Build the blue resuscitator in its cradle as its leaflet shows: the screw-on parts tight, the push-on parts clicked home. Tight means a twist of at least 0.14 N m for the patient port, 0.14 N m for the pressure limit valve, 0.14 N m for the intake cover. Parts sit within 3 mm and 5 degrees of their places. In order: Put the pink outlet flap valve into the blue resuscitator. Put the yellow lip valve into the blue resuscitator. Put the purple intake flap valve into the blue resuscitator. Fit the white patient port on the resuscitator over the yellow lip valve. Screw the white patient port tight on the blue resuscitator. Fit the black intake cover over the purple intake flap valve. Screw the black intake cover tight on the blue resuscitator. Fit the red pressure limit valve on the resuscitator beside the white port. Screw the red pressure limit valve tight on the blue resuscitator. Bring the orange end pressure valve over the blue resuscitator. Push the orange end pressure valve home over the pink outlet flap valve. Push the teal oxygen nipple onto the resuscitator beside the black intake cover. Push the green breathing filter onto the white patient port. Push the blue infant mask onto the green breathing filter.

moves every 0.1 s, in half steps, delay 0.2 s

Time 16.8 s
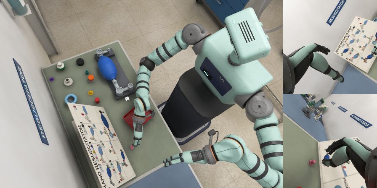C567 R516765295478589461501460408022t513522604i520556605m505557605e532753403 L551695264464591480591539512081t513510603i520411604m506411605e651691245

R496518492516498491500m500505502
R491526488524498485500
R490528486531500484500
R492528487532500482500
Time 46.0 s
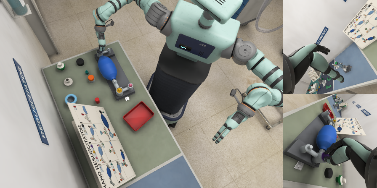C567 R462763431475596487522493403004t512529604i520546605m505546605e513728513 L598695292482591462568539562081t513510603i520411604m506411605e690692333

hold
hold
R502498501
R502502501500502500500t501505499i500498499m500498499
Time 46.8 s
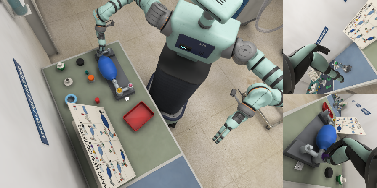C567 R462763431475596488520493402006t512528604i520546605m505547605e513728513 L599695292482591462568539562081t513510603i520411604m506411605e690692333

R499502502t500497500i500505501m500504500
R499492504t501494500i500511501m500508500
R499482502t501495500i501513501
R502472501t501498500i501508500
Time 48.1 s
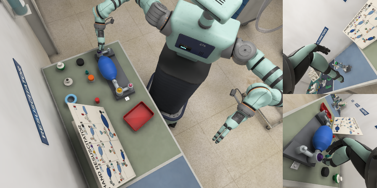C567 R460758430473596488519493402024t513521604i520558605m505558605e512724513 L598695292482591462568539562081t513510603i520411604m506411605e690692333

R419502429489526513500t500486500i500513500m500513500e438536448
R418510420483530511500m500508500
R421514417481530506500
R430516417480528501500
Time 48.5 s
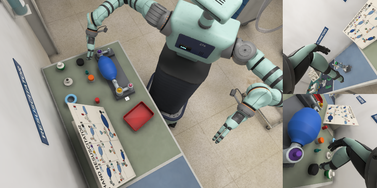C567 R444758416465593489502489401058t512504605i520575605m505575605e499727505 L598695292482591462568539562081t513510603i520411604m506411605e690692333

R435518421481524500500e459552424
R443516429484520498500
R453514436487516500500
R461512448491512501500
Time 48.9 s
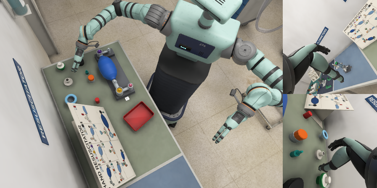C567 R427763396462591483481474405062t513502604i520576605m505577605e486739486 L598695292482591462568539562081t513510603i520411604m506411605e691691333

R472510460493508502500
R486504480
R498498495
R502496501
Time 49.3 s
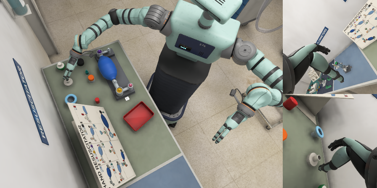C567 R420765387461590481476470408062t513502604i520576605m505577605e483743477 L598695292482591462568539562081t513510603i520411604m506411605e691691333

hold
R500498500501500498500
R494506494507500487500
R487514489511500474500
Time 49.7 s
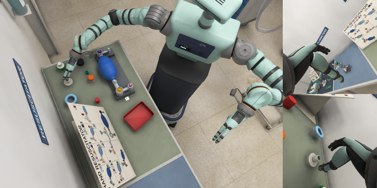C567 R420765387461590481476470408062t513502604i520576605m505577605e483743477 L598695292482591462568539562081t513510603i520411604m506411605e691691333

R483518489517500466500
R483518489520500462500
R486518493517498464500
R491520497516498467500
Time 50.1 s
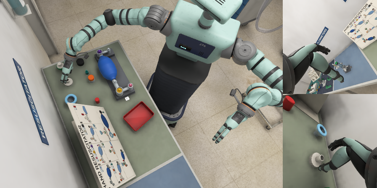C567 R418770385480598490471485405062t513502604i520576605m505577605e476738471 L598695292482591462568539562081t513510603i520411604m506411605e691691333

R496530499509500480500
R500538500
R502536501500500500500
R503528503
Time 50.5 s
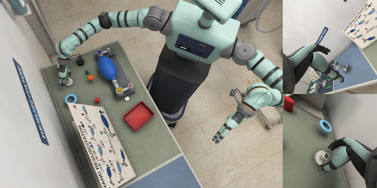C567 R416777384500600499470500405062t513502604i520576605m505577605e470733461 L598695292482591462568539562081t513510603i520411604m506411605e691691333

R504514501
R502502501
hold
hold
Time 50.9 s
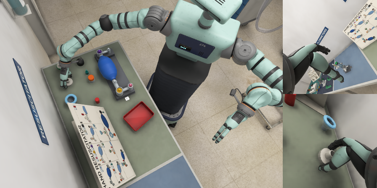C567 R416782384500600500470500404062t513502604i520576605m505577605e472737460 L598695292482591462568539562081t513510603i520411604m506411605e691691333

R503496503500502500500t500503500i500497500m500497500
R505496504500504500500t500505500i500495500m500495500
Rt500505500
Rt500505500i500495500m500495500
Rt500505500i500495500m500495500
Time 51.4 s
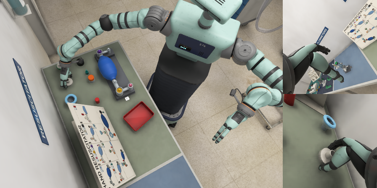C567 R416782385500600500469500405058t513504604i520574605m505574605e472737460 L598695292482591462568539562081t513510603i520411604m506411605e691691333

Rt500505500i500495500m500495500
Rt500505500i500495500m500495500
R501494503t500504500i500499500m500498500
R501482503t501511500i500496500m500496499
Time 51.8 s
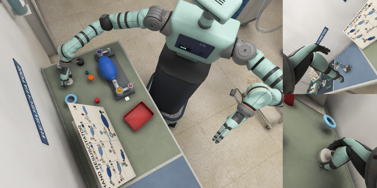C567 R416782385500600500469500405048t513508604i520568605m505569606e472737460 L598695292482591462568539562081t513510603i520411604m506411605e691691333

R504468501499500502500t501519498i499493499m500493498
R513466498495496509500t501520497i499491499m500491498
R525470494491490518500t501520496i499489498m500489497e512510526
R543468488487482525500e522522533
